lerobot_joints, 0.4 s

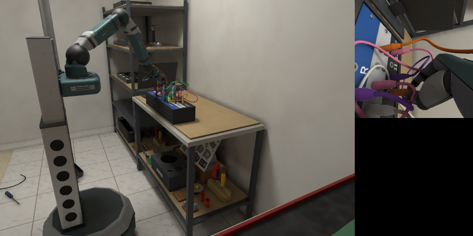R joints -23 49 105 -28 -41, 655 240 944, 51 -22 -83, 57 81 13, 0, tips 12 38 123, 17 55 124, 7 45 62. Torso joints 734. Base. Camera -4 -1337 1339, 40 85 -35, 90 -43 0
{"j1.pos": -23.0, "j2.pos": 48.9, "j3.pos": 104.7, "j4.pos": -27.9, "j5.pos": -41.2, "grip.pos": 0, "thumb_x.pos": 12.4, "thumb_y.pos": 38.1, "thumb_z.pos": 123.3, "index_x.pos": 16.7, "index_y.pos": 55.4, "index_z.pos": 124.5, "middle_x.pos": 6.8, "middle_y.pos": 44.8, "middle_z.pos": 62.3, "t1.pos": 734.3, "forward.pos": 0.0, "left.pos": 0.0, "turn_left.pos": 0.0}

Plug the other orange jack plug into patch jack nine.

{"j1.pos": -23.0, "j2.pos": 49.2, "j3.pos": 104.6, "j4.pos": -28.4, "j5.pos": -41.3, "grip.pos": 0, "thumb_x.pos": 20.4, "thumb_y.pos": 75.2, "thumb_z.pos": 103.3, "index_x.pos": 23.9, "index_y.pos": 21.7, "index_z.pos": 102.9, "middle_x.pos": 6.8, "middle_y.pos": 44.8, "middle_z.pos": 63.3, "t1.pos": 734.7, "forward.pos": 0.0, "left.pos": 0.0, "turn_left.pos": 0.0}
